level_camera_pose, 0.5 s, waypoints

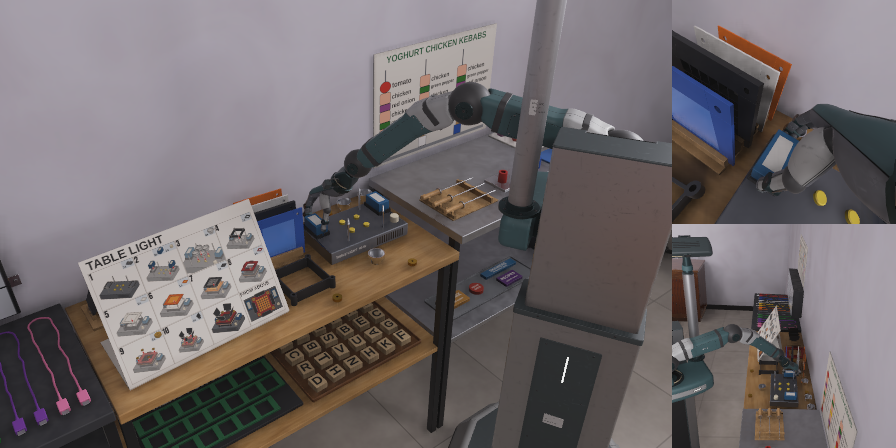R -89 959 1505, -23 93 -27, -58 10 81, 63, tips 17 3 124, 22 82 125, 7 81 121. Base. Camera 1033, -2 54 84, 100 3 0
R478740626477593473442510581063t500500500i500500500m500500500 B500500500

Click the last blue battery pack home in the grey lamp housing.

R478741626478593471443512581048t503561482i498465491m498483499
